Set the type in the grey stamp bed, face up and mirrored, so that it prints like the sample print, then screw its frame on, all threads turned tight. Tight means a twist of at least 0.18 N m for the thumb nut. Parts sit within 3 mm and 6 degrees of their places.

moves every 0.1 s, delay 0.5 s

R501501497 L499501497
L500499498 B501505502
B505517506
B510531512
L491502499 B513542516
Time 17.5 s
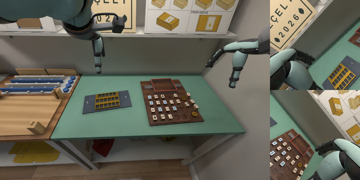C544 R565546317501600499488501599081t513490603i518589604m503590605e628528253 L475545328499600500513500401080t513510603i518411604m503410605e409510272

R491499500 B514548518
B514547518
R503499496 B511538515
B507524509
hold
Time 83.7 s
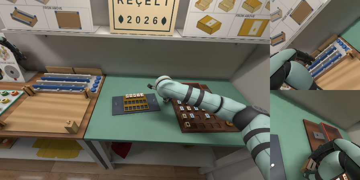C544 R550618352500600500575500566019t513523605i520554606m505555605e596574291 L413545320499600500513500401080t513510603i518411604m503410605e375523234

R451501495500479500500
R450501494500479501500
R450501494500479501500
R451501495500480500500
R452501495500480500500
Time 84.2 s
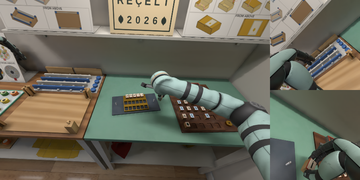C544 R538611352500600500555500583019t513523604i520554606m505555605e593572294 L413545320499600500513500401080t513510603i518411604m503410605e375523234

R454501495500479501500
R460501495500479501500
R469501495500483501500
R477501496500487501500
R488500497500492501500
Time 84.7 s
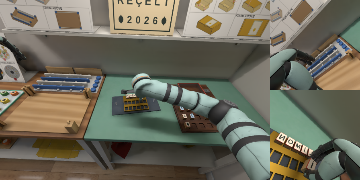C544 R511612351501600500519500598019t513523604i520554606m505555605e578576298 L413545320499600500513500401080t513510603i518411604m503410605e375523234

hold
hold
hold
hold
hold
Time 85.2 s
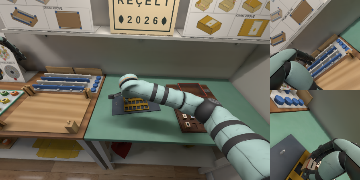C544 R492613350501600500488500599019t513523604i520554606m505555605e567576300 L413545320499600500513500401080t513510603i518411604m503410605e375523234

R501500497
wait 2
R502508497500503500500
R502516498500506500500
R501513498
R501506497
R501504497
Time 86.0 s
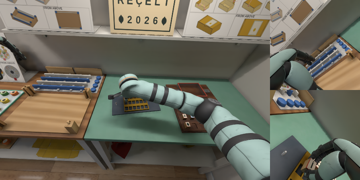C544 R492613350500600500487500599019t513523604i520554606m505555605e567576300 L413545320500600500513500401080t513510603i518411604m503410605e375523234

R501505497
R501504497
hold
hold
R501502498t501508498i499494499m500496499
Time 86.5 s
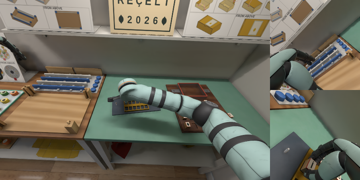C544 R492618350500600500492500600019t513523604i520554606m505555605e566579299 L413545320500600500513500401080t513510603i518411604m503410605e375523234

Rt500499500i500499500m500499500
Ri500501500m500501500
Rt500499500i500502500m500502500
R501501497t500499500i500503500m500503500
R502500497t500498500i500503500m500504501
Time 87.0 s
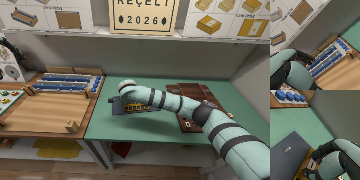C544 R492619350501600500492500600019t513523604i520554606m505555605e566579299 L413545320500600500513500401080t513510603i518411604m503410605e375523234

R502497497t500497500i500503500m500506501
R501494497t500498500m500506501
R501489497m500504500
R503485497500501501500i500502500m500499500
R514488495500504500500
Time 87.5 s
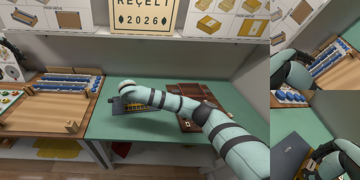C544 R492619350501600500492500600024t512520605i520557606m505556604e566579299 L413545320500600500513500401080t513510603i518411604m503410605e375523234

R527494494500508500500i500501499m500499500
R540499492500512500500e522500497
R549500491499515500500e528499495
R553501490499516500500
R553500490500517500500
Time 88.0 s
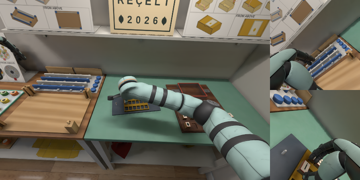C544 R493614350500600500493500600030t512518605i520560606m505561605e567578300 L413545320500600500513500401080t513510603i518411604m503410605e375523234

R553500490500517500500
R553500490499516499500
R554501491499516499500
R554501491499517499500
R554500490499517500500
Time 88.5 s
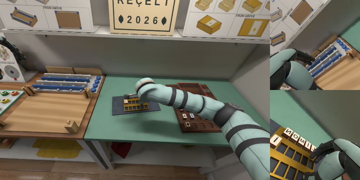C544 R517613346499600501518499598030t512518605i520561605m505561605e583577296 L413545320500600500513500401080t513510603i518411604m503410605e375523234

R553500490500517500500
R553500491500516499500
R554501491499516499500
R554501491500517500500
R553500491500517500500
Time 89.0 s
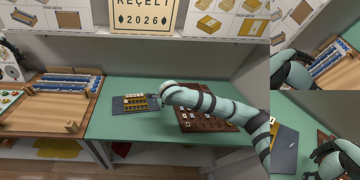C544 R546613342500600500547500588030t512518605i520561605m505561605e602574288 L413545320500600500513500401080t513510603i518411604m503410605e375523234

R553500491500516499500
R553501491500516499500
R553500491500516500500
R553500491500516500500
R554500491500516499500
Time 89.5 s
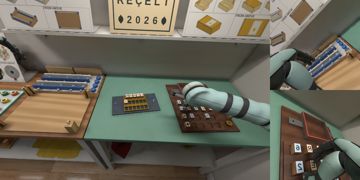C544 R574613337499600501571500570030t512518605i520561605m505561605e619566275 L413545320500600500513500401080t513510603i518411604m503410605e375523234

R553500490500516499500
R550500491500516500500
R547500492500516500500
R540500492501514499500
R529500493501510499500
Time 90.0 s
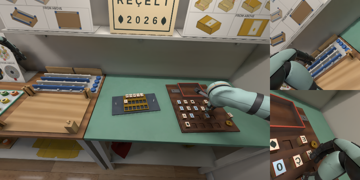C544 R603613333500600500589500546030t512518605i520561605m505561605e628555261 L413545320500600500513500401080t513510603i518411604m503410605e375523234

R516500495500506500500
hold
hold
hold
hold
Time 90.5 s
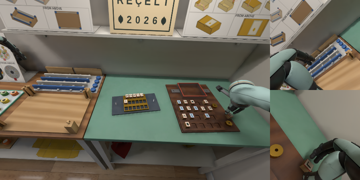C544 R627613330500600500598500520030t512518605i520561605m505561605e631547254 L413545320499600500513500401080t513510603i518411604m503410605e374523234

R500508498t500503500i500498500m500497500
R499515498501501499500i500499500m500499500
R499514498t501509498i499497500m500497499
R500510498t500501500i500501500m500499500
Rt500505499i500498500m500497500
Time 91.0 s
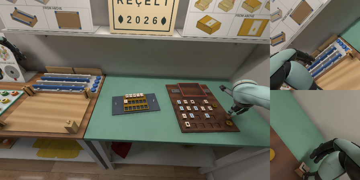C544 R630613329500600500599500516030t512518605i520561605m505561605e631546253 L413545320499600500513500401080t513510603i518411604m503410605e375523234

Rt500497501i500499501m500500501
R501500498i500499500
Rm500501500
Rt500502500i500496500m500497500
Rt500505500i500496500m500495500
